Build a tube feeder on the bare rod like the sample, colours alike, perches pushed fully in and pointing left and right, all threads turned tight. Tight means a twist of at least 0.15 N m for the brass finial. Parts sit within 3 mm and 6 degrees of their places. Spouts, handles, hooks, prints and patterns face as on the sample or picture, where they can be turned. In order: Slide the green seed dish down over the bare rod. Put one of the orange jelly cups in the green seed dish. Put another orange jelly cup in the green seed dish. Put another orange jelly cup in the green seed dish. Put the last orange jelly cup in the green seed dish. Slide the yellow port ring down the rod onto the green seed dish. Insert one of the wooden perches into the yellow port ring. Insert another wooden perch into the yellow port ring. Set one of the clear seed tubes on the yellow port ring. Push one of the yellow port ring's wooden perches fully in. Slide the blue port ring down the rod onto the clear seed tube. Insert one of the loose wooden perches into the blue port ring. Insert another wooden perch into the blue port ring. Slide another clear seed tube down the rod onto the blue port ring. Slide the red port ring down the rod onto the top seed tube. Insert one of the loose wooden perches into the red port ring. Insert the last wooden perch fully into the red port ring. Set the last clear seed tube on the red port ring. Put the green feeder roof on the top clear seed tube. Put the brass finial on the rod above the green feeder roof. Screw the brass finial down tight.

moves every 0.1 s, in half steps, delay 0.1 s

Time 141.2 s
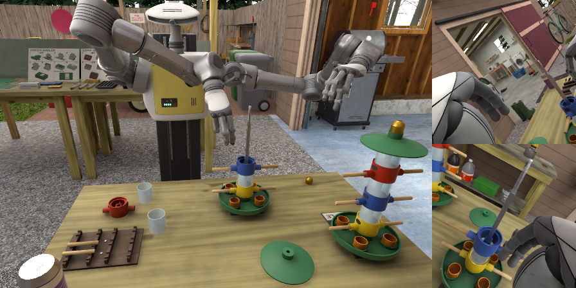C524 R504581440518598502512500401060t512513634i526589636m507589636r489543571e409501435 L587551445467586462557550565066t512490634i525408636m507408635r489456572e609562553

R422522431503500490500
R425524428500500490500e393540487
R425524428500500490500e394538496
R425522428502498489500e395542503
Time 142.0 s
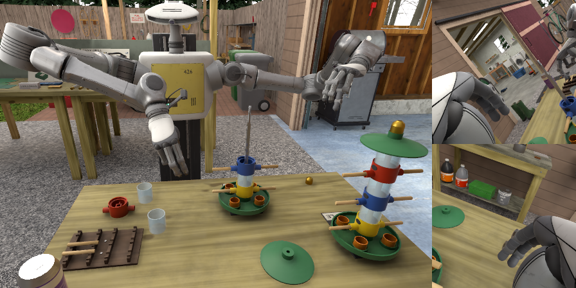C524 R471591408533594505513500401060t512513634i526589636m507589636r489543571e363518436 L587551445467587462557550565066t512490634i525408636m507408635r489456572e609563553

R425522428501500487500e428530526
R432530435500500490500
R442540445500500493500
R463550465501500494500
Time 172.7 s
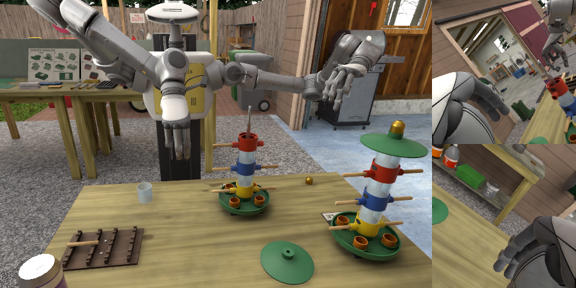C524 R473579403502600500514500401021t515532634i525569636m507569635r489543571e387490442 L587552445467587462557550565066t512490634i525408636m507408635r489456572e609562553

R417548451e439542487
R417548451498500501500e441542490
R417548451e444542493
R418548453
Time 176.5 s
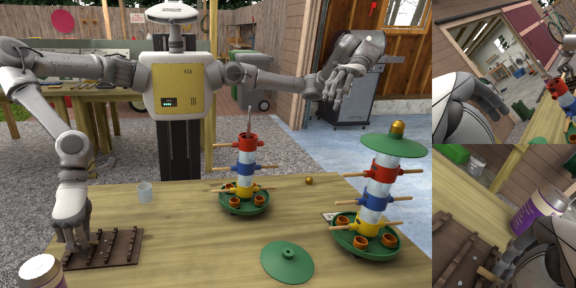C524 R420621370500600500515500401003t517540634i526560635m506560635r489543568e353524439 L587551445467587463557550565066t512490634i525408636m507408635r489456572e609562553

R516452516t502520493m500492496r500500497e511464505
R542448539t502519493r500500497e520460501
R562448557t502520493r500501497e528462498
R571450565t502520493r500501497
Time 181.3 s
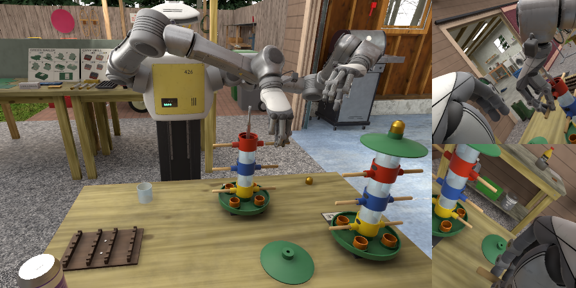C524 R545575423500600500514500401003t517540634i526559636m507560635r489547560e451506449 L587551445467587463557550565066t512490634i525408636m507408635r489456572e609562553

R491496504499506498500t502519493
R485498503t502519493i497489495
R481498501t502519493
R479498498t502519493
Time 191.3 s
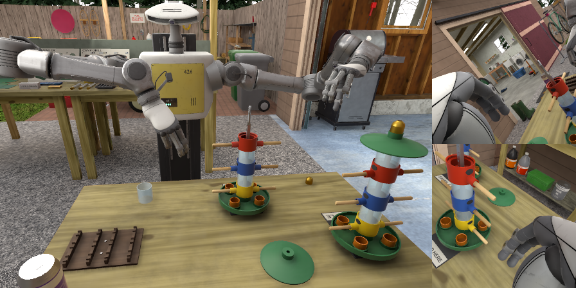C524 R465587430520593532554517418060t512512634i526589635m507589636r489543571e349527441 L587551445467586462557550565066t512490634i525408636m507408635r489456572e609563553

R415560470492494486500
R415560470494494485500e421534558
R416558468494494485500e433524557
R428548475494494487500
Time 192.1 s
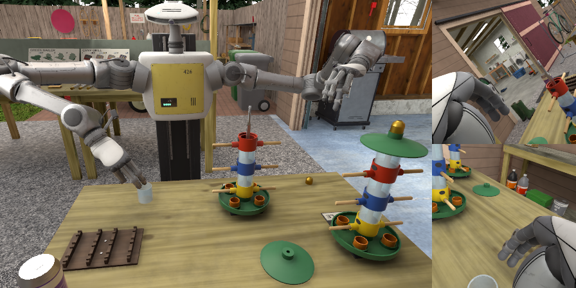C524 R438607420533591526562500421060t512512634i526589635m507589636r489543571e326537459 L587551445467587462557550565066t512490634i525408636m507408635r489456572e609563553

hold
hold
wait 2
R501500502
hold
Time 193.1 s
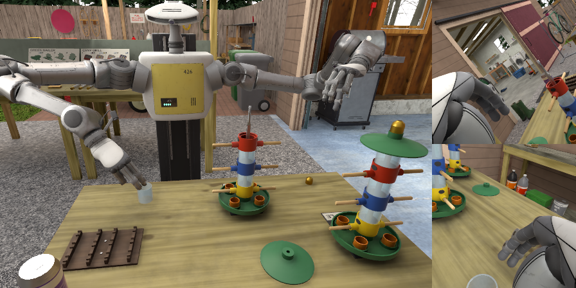C524 R440609421533591526562500421060t512512634i526589635m507589636r489543571e327541458 L587551445467587462557550565066t512490634i525408636m507408635r489456572e609563553

R516538516
R510534510
R503528505t501504500i500498500m499498500
R500520503t501507500i500495500m499494500
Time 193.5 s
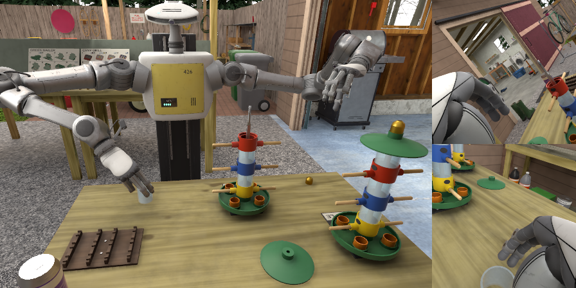C524 R443617423533591526562500421060t512512634i526589635m507589636r489543571e328549456 L587551445467587463557550565066t512490634i525408636m507408635r489456572e609563553

R498512501i500495500
Rt501505500i500495500m500494500
R498500501t501504500i500495500m500494500
Rt501504500i500495500m500494500
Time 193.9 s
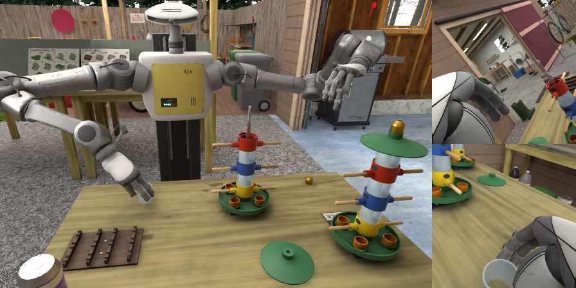C524 R443620423533591526562500421046t513520634i526583635m506582636r489543571e328551456 L587551445467587463557550565066t512490634i525408636m507408635r489456572e609563553

Rt500500499i500495500m500498500
Ri500495500m500500499
Rt500502500i500499500m500498499
R500494500t501512498i500497499m500494498r500500499
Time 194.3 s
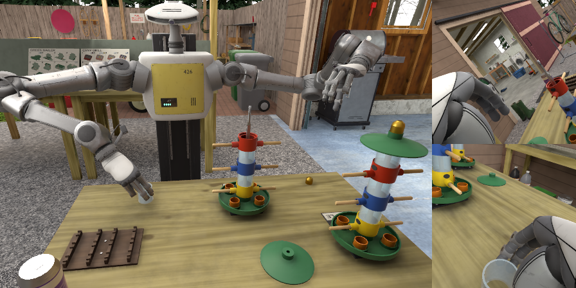C524 R443620423533591526562500421043t513519634i526578636m506579635r489543571e328551456 L587551445467587463557550565066t512490634i525408636m507408635r489456572e609563553

R509472496500502500500t502520497i499494499m500491498r500500497
R519448489500506500500t502524495i499490498m500489497r500500497
R538430478500510500500t502522495r500500497e528466470
R556422468500512500500t502521495i498489497m500487496r500500497e546464458
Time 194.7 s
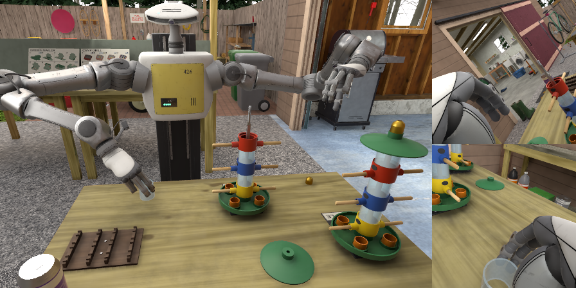C524 R448610420534591525558500419040t514522634i526578635m507579635r489543568e331546453 L587551445467587462557550565066t512490634i525408636m507408635r489456572e609563553

R563418465500514500500t502521495r500500497
R563418465500516500500t502521495r500500497
R562418466499516498500t502522495i499490498r500501497
R560420467499514498500t502522495r500501497
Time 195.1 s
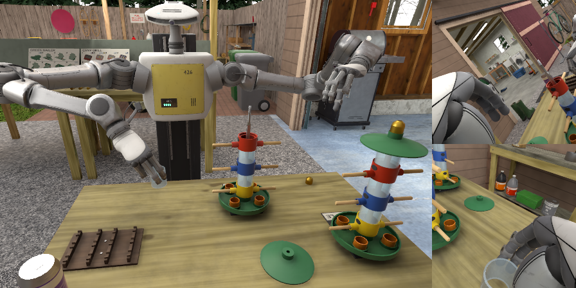C524 R460595413536591522550500414039t514522634i526578635m507578635r489543564e343539443 L587551445467587463557550565066t512490634i525408636m507408635r489456572e609563553

R559418473500514500500t502522495
R559416480498516501500t502522495r500501498e563456468
R559416490497516500500t502522495e564454472
R559416500499516498500t502522495r500501499e564454477
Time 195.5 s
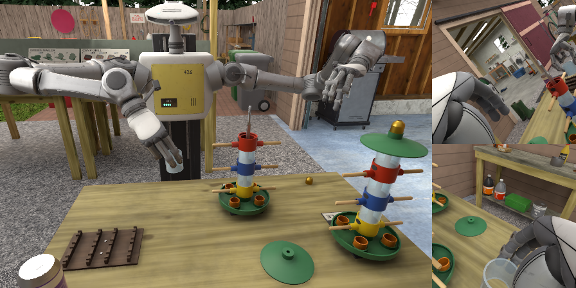C524 R474577407538591517540500408039t514522634i526578635m507578635r489545561e356530436 L587551445467587463557550565066t512490634i525408636m507408635r489456572e609562553

R557414508500516500500t501522495r500502499e565450481
R556414517500514500500t501522495e568446486
R556412524497514500500t501522495
R555412530497514500500t501522495
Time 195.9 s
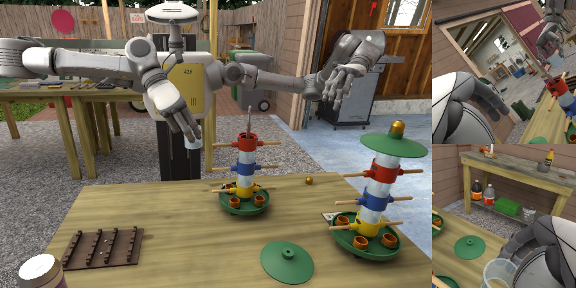C524 R489557409540591512528500404039t514522634i526578635m507578635r489547560e370518433 L587551445467587463557550565066t512490634i525408636m507408635r489456572e609562553

R557412533500516500500t501522495
R557414533500516500500t501522495
R559422532499512498500t501522495e576442510
R561436528500510500500t501522495
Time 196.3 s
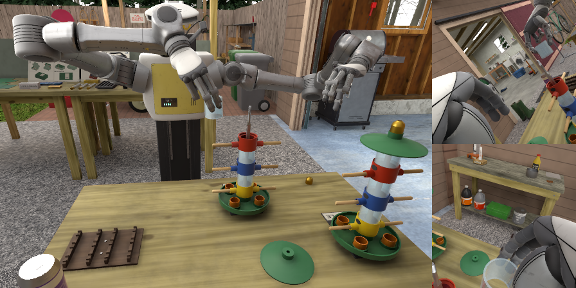C524 R500540415541591508518500402039t514522634i526578635m507578635r489547560e386505434 L587551445467587463557550565066t512490634i525408636m507408635r489456572e609562553

R569458522500506500500t501522495
R576480517t501522495
R565504513t501522495
R549520510t501522495
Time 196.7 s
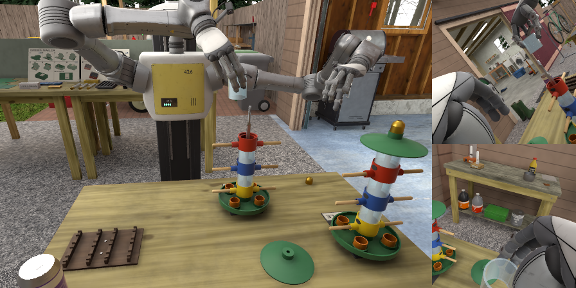C524 R518534419541591507515500401039t514522634i526578635m507578635r489547560e403501435 L587552445467587463557550565066t512490634i525408636m507408635r489456572e609562553

R525540507t501522495
R505560504t501522495e511530488
R497578502t501522495e503540483
R496584501t501522495e505548482
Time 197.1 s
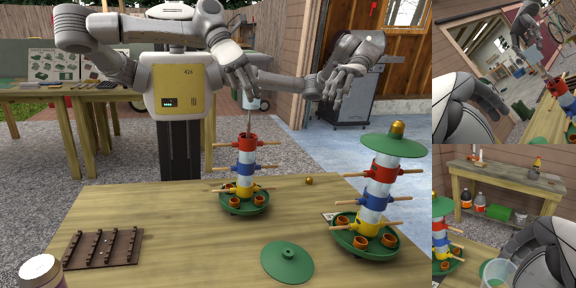C524 R521544420541591506515500401039t514522634i526578635m507578635r489547560e407507433 L587551445467587463557550565066t512490634i525408636m507408635r489456572e609562553

R498572501t501522495
R498552501t501522495
R497526502t501522495
Rt501522495
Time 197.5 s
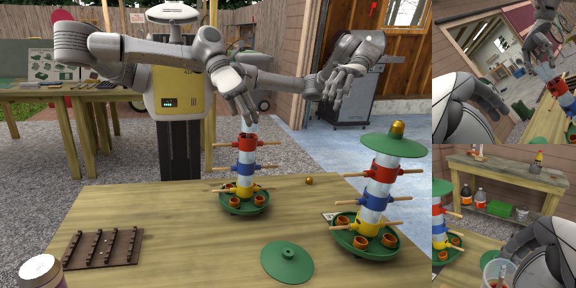C524 R521559419542591506515500401039t514522634i526578635m507578635r489547560e407514430 L587551445467587463557550565066t512490634i525408636m507408635r489456572e609562553

R497498502t501522495
Rt501522495
Rt501522495
Rt501522495
R497498502t501522495
Rt501522495
R496498501t501522495
Rt501522495
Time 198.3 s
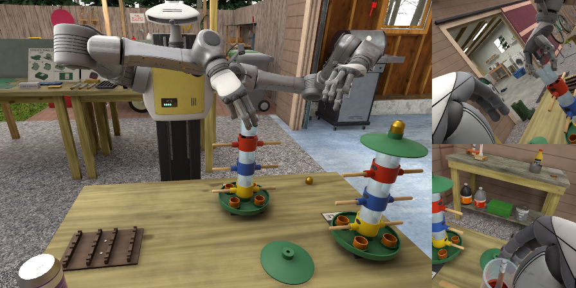C524 R521559419542591506515500401039t514522634i526578635m507578635r489547560e407514430 L587551445467587462557550565066t512490634i525408636m507408635r489456572e609562553

Rt501522495
Rt501522495
R498498504500502503500t501522495
R499502506497502510500t501522495
R499506506495500511500t501522495
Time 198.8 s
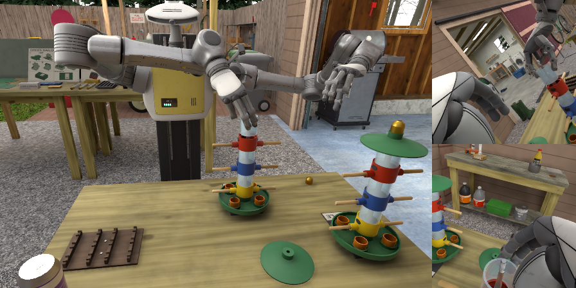C524 R521559420539592505514500401039t514522634i526578635m507578635r489547560e408513431 L587551445467587463557550565066t512490634i525408636m507408635r489456572e609562553

R498508504t501522495
R497512502t501522495
R496512501t501522495
R498508501t501522495
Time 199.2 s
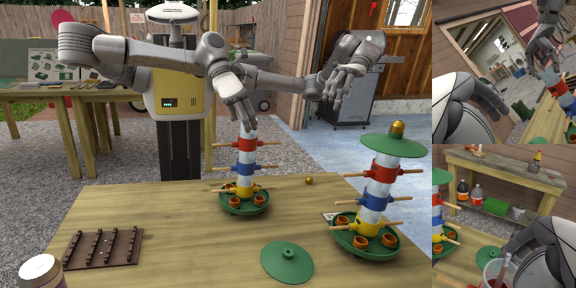C524 R521562420537593504514499401039t514522634i526578635m507578635r489547560e409514430 L587551445467587463557550565066t512490634i525408636m507408635r489456572e609562553

Rt501522495
Rt501522495
R497500502t501522495
Rt501522495
Rt501511498i499495499m500494498
R498498501t500499500i500499500m500499500
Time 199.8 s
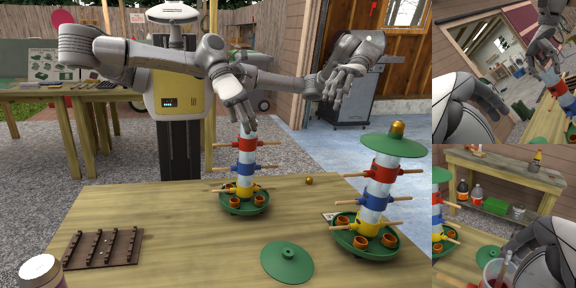C524 R521562420537593504514499401042t514520634i526578635m507578635r489547560e409514430 L587551445467587462557550565066t512490634i525408636m507408635r489456572e609562553

Ri500501500m500501500
hold
Rt500501500i500501500m500501500
Rt500499500i500501500m500501500
Rt499496500i500505500m500505500
R494496502t499492500i500509500m500509500r500498505
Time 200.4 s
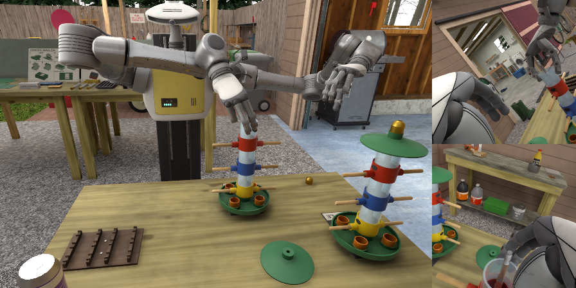C524 R521562420537593504514499401046t513518634i526581635m507581635r489547560e409514430 L587551445467587462557550565066t512490634i525408636m507408635r489456572e609562553

R472480498t499494500i499507500m500507500
R444460493t500498500r500499506e449474504
R425446491498496501500r500499506
R421440495495490503500r500499505
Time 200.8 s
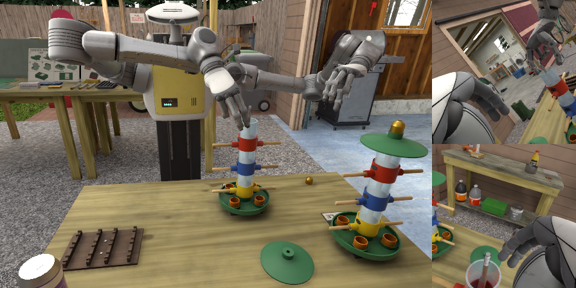C524 R511555419536593504515498401058t512513634i525588635m507588635r489545568e399510431 L587551445467587462557550565066t512490634i525408636m507408635r489456572e609562553

R426432499491482504500
R429424504487474506500r500499502
R430418505484470509500e420462529
R430418505483468507500e421464534
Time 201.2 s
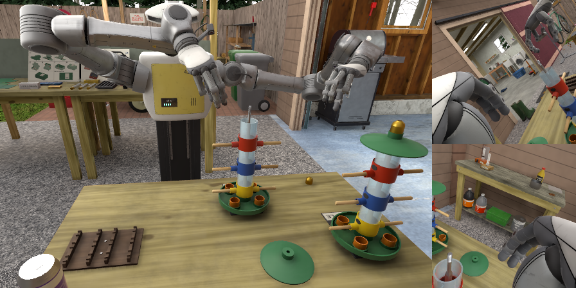C524 R494537419531595500535489407058t513514634i525588635m507588635r489543571e381502436 L587551445467586462557550565066t512490634i525408636m507408635r489456572e609563553

R429422506485468506500
R426430506486470508500
R423450505484470509500
R420470505483468507500
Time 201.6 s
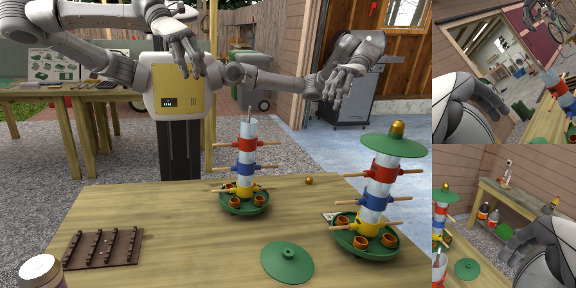C524 R480525420527596496554482418058t513514634i525588635m507588635r489543571e363498444 L587551445467586462557550565066t512490634i525408636m507408635r489456572e609562553

R416494506485468506500
R410512505485470506500
R407530507484470509500e410530549
R407540507484470509500e413530557
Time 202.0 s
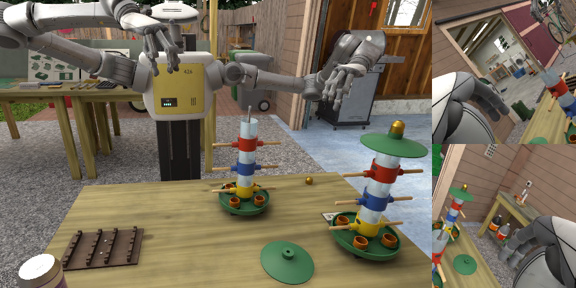C524 R461527421524597490573475436058t513514634i525588635m507588635r489543571e343504454 L587551445467587462557550565066t512490634i525408636m507408635r489456572e609563553

R423538505487474506500e430528550
R443528503492482503500
R470516502497490502500
hold
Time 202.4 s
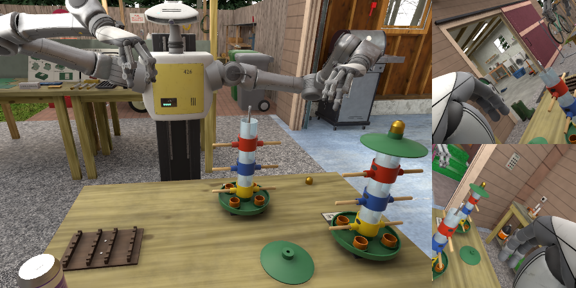C524 R448534421523596486582473449058t513514634i525588635m507588635r489543571e331509463 L587551445467587462557550565066t512490634i525408636m507408635r489456572e609563553

R500498503
hold
hold
hold
B503501500
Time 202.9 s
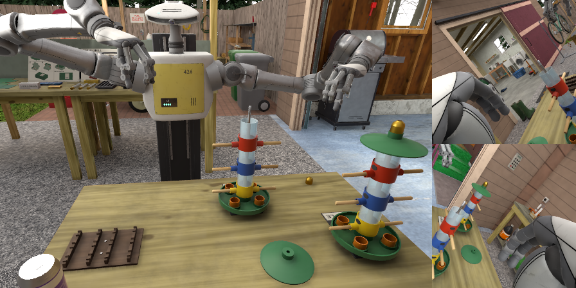C524 R448534422522597486582474449058t513514634i525588635m507588635r489543571e331508463 L587551445467587462557550565066t512490634i525408636m507408635r489456572e609563553

B513504500
B526507500
B533509500
B531508500
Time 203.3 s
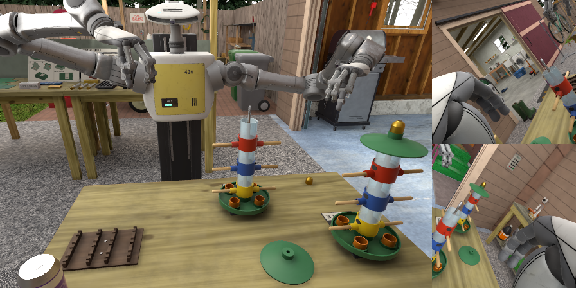C524 R452533415522596486582474449058t513514634i525588635m507588635r489543571e336509454 L590551438467587462557550565066t512490634i525408636m507408635r489456572e613563544

B520505500
hold
hold
hold
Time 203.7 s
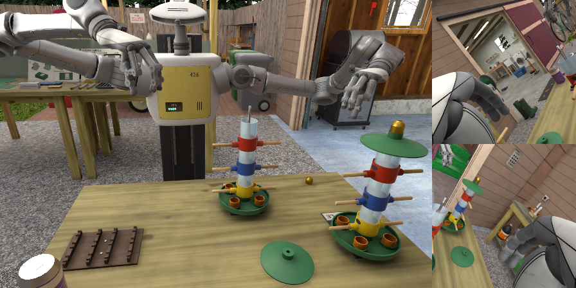C524 R456534408522597487582474449058t513514634i525588635m507588635r489543571e338508450 L594552431467587463557550565066t512490634i525408636m507408635r489456572e616563540

hold
R503506490
hold
hold
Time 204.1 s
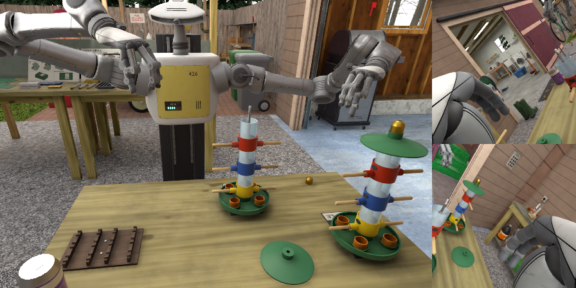C524 R455534408522597487582474449058t513514634i525588635m507588635r489543571e338509450 L594552431467587463557550565066t512490634i525408636m507408635r489456572e615563540

hold
hold
hold
R513512494t501503500i500497500m500496500
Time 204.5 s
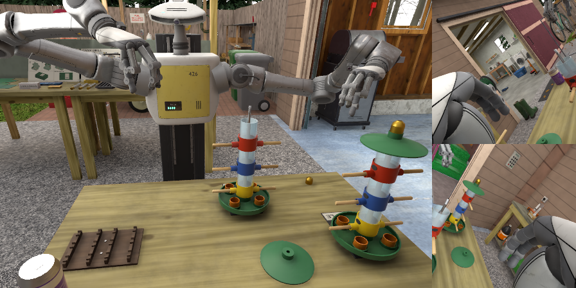C524 R455534408522597486582474449058t513514634i525588635m507588635r489543571e338508450 L594551432467587462557550565066t512490634i525408636m507408635r489456572e615563540

R531528485501498502500t501505500i500495500m500495500
R552546476502496503500i500495500m500495500
R566558468502496506500t501504500i500495500m500495500
R572562466502496506500t501504500i500496500m500495500
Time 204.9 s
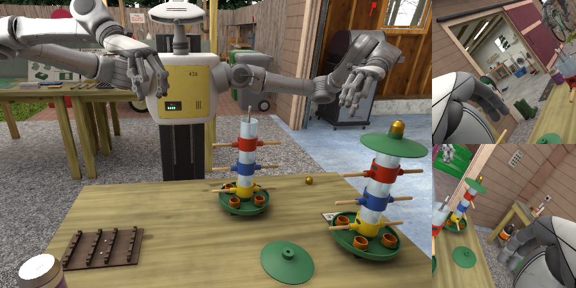C524 R464541404520597488584476450048t513518634i525583635m507583635r489543571e348512439 L594551432467587462557550565066t512490634i525408636m507408635r489456572e615563540

R572564466502496506500t501504500i500496500
R572564466501496504500i500499500
R572564466501496504500t500509499i500496500m500495499r500501498e575532447
R571564465502496503500t500499500i500501500m500499500r500501500
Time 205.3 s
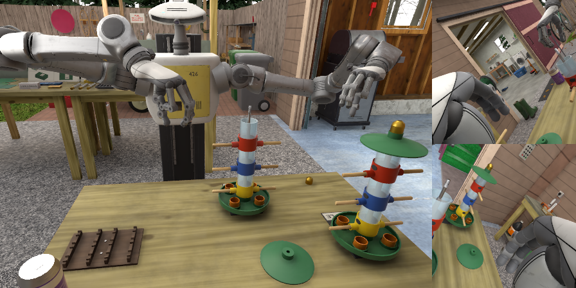C524 R480556396516598491586482453040t514523634i525579635m507579635r489543571e364519426 L594551431467587463557550565066t512490634i525408636m507408635r489456572e615562540

R571562465502496503500t500499500i501500500m500501500
R572564464501498504500i500501500r500500501
R572564464501498504500t500499500
R572564466501496504500
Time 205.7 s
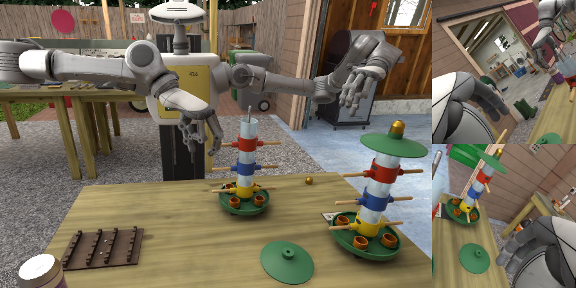C524 R498572387511599494588487455039t514523634i525579635m507578635r489544571e381526417 L594551431467587463557550565066t512490634i525408636m507408635r489456572e615562540

R573562465501496504500
R572562464501496504500e591532483
R571564465501496504500e594532488
R571562465501496504500
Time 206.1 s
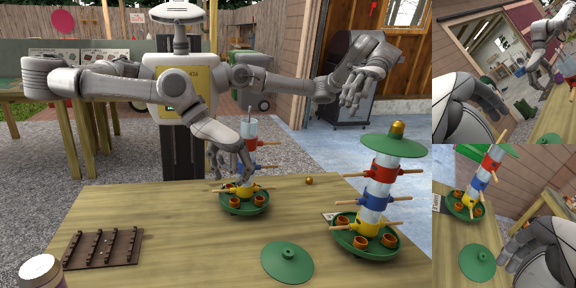C524 R512584380508600496590492458039t514523634i525579635m507579635r489544571e401533413 L594551431467587463557550565066t512490634i525408636m507408635r489456572e616562540

R572562464501496504500
R572562464501496504500
R572562464501498504500
R572562464501498504500
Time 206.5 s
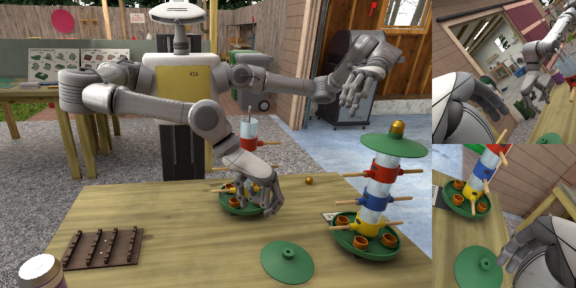C524 R528599372503600499592497461039t514523634i525579635m507579635r489544571e423542414 L594551431467587463557550565066t512490634i525408636m507408635r489456572e615562540

R569560466500496503500
R556548472500498503500
R538532481498498501500
R516514491
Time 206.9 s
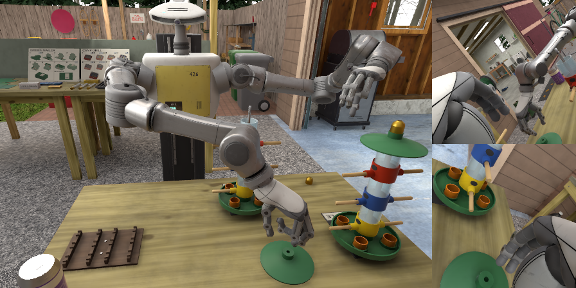C524 R542611365500600501593501463039t514523634i525579635m507579635r489544571e445550421 L594552431467587463557550565066t512490634i525408636m507408635r489456572e615562540

R502502499
hold
hold
R499516508
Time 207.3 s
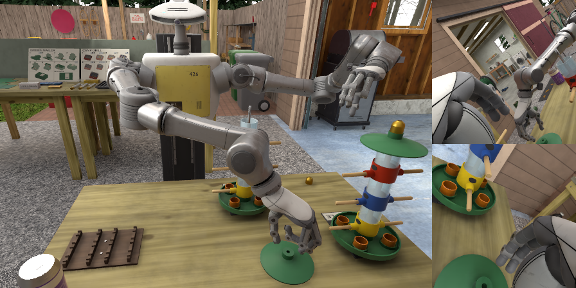C524 R543612364500600500593500463039t514523634i525579635m507579635r489544571e447551421 L593551431467587463557550565066t512490634i525408636m507408635r489456572e615562540

R502534513500502500500
R501538512
R497530507t500501500i500499500m500498500
R495520503t501504500i500496500m500495500
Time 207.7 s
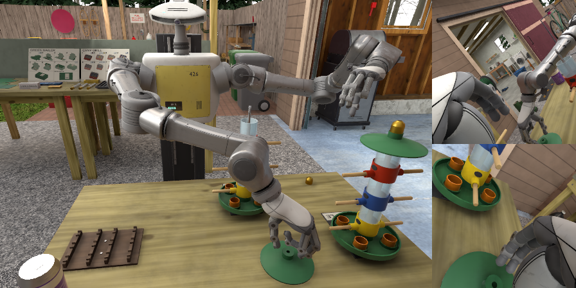C524 R544620366500600500593500462039t514523634i525578635m507578635r489544571e447556422 L594551431467587463557550565066t512490634i525408636m507408635r489456572e615562540

R497510502
Rt501504500i500496500m500495500
R498498504t500503500i500496500m500495500
Rt500503500i500496500m500495500
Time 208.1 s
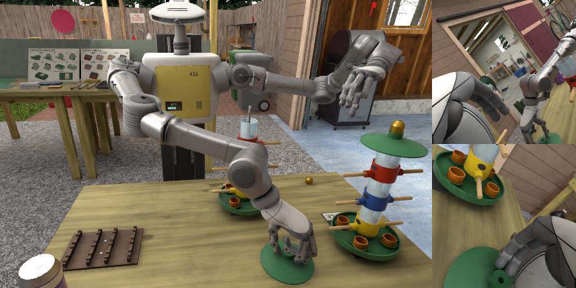C524 R544622366500600500593500462030t515527634i525574635m507572635r489544571e448557422 L594551432467587463557550565066t512490634i525408636m507408635r489456572e615562540

Rt500503500i500496500m500495500
Rt500503500i500496500m500495500
Rt501503500i500496500m500495500
Rt500499500i500496500m500499500
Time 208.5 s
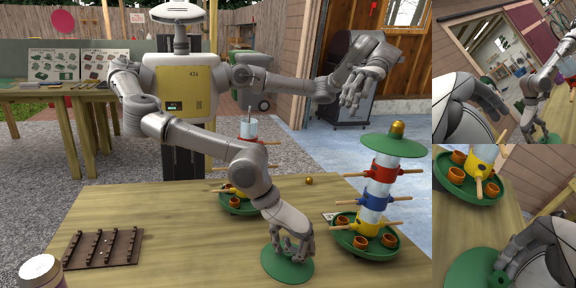C524 R544621366500600500593500462022t515529634i525569635m507567636r489544571e447557422 L594551432467587463557550565066t512490634i525408636m507408635r489456572e615562540

Ri500495500
R495482503500502500500t500502500i500500499m500498499e504486499
R494454502500506500500t501513498i499497499m500494498r500500498e500468493
R493424500500512500500t502522494i499494498m500490496r500500497e493456490
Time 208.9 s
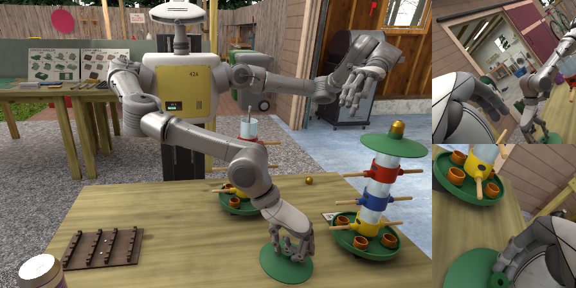C524 R544619365500600500592500461021t515529634i525566635m507566635r489544571e446553421 L594552431467587463557550565066t512490634i525408636m507408635r489456572e616562540

R490404497500518500500t502520493i499491497m499490496r500500497e487446492
R489394498500522500500t501515494i499491497m499492497r500500497e487436492 Le499504496
R489392498500526500500t498489505i501503502m500504503r500499503e493434497
R487394502500526500500t498489506i501502503m501502504e493436500
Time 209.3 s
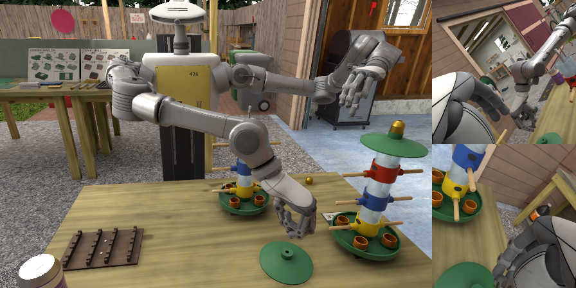C524 R542596364500600500584500446000t518547630i525560634m506556632r489544568e442539419 L594551432467587462557550565066t512490634i525408636m507408635r489456572e615563540

R485398510500524500500t498493504i501500502m501501503r500500503e494434502
R485402520500524500500t500503501i500496500m500497501
R485404528500526500500t501506500i500494500m500497500
R485408538500526500500t501505500i500495500
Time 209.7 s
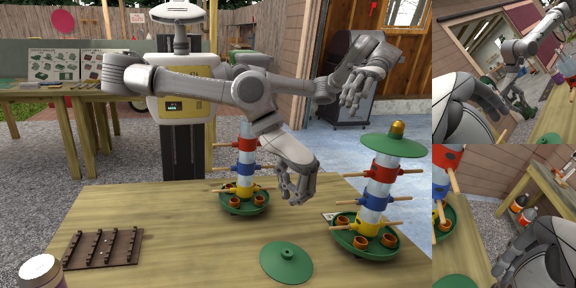C524 R540574368500600500572500431000t517542634i526558636m507556635r489544571e437524419 L594551432467587463557550565066t512490634i525408636m507408635r489456572e615563540

R483410549500524500500t500503499i500498499m500498499
R480412555503524500500t501512496i498494497m499494497r500500498e487434516
R479414561503524500500t502521492i497490496m499490495r500500497e492432520
R480416565501524502500t502521491i497490496m499490495r500500497e497436524
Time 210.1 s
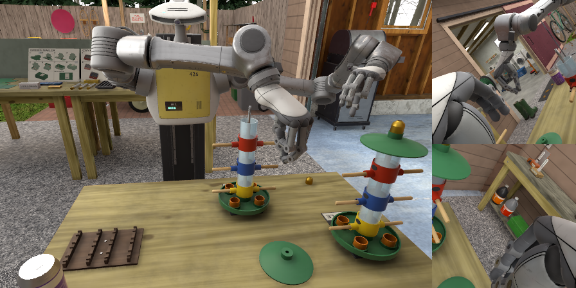C524 R537558377501600500560500420000t518546634i525556635m506553634r489544570e433509422 L594551431467587463557550565066t512490634i525408636m507408635r489456572e615563540

R481416567501524502500t501511496i499493498m500496498r500500497e500438527
R481420567501524502500t500501499i500498499m500501500r500500497
R478432567501520502500t500499500i500498499m500502501r500500497
R477452568501514502500r500501497
